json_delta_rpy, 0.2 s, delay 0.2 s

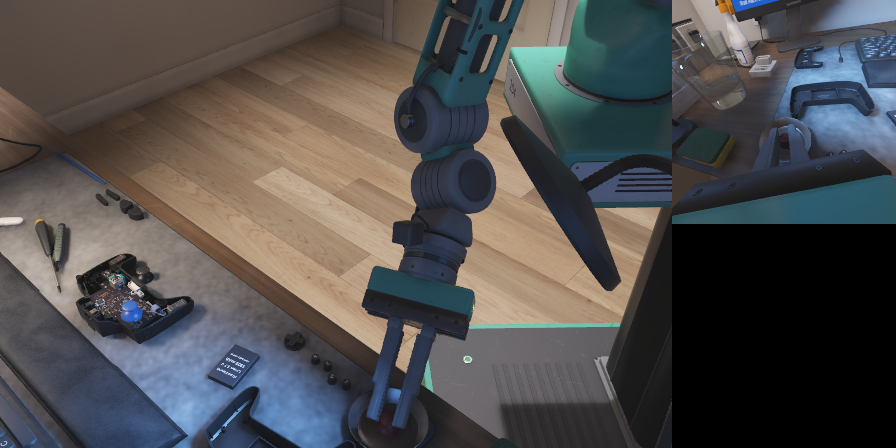R 385 398 29, 31 76 -57, 93 -38 0, 16. Camera 441 851 630, -1 -79 -61, -100 1 -1

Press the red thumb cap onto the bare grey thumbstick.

{"arm": {"position": {"x": 15.3, "y": -9.5, "z": 22.9}, "grip": 0.00}}
